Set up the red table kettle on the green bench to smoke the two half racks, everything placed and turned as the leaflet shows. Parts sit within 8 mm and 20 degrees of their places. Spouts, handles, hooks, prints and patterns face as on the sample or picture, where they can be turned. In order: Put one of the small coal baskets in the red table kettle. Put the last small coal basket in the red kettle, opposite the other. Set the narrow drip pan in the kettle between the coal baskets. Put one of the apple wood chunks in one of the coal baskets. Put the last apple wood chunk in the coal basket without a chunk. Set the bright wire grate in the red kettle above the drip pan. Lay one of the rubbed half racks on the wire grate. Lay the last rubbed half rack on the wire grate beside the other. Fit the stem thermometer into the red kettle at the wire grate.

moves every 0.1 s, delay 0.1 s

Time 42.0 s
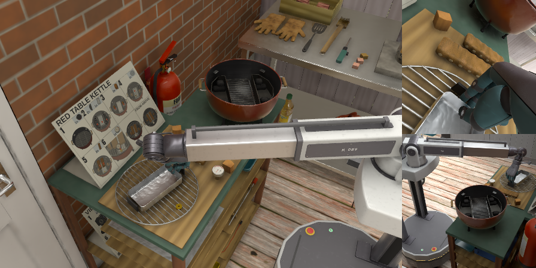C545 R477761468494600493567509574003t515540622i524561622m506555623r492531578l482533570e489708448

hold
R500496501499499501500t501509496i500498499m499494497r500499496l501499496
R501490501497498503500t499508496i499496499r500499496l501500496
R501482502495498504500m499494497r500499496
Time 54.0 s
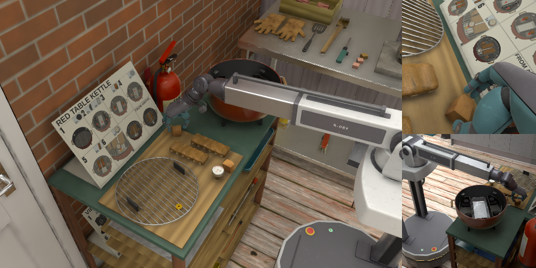C545 R476762523499600501401500485047t515517622i523579623m507579623r492532578l482532571e525710519

hold
Rt500502500i500498500m500498500
Rt500505500i500495500m500494500
hold
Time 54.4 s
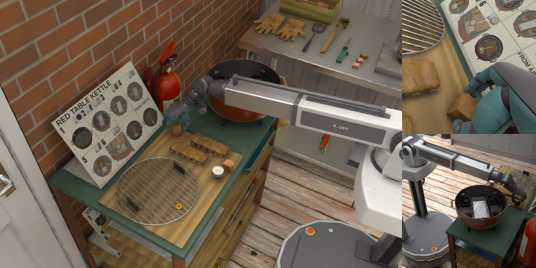C545 R476762523499600501401500485041t515520622i523576623m507575623r492532578l482532571e525711519

Rt500505500i500495500m500494500
Rt500504500i500496500m500494500
Rt500504500i500496500m500494500
Rt500500499i500496500m500499499
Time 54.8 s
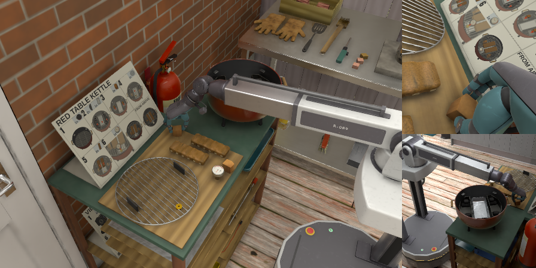C545 R476762523499600501401500485034t515522623i523572623m507570624r492532578l482532571e525710519

Rt501505499i500499500m500497499l501500500
Rt501511497i500498499m499495498r500499497l501500497
Rt501514496i500497499m499494498r500499496l502499496
R500499501t501512497i500496499r500499496
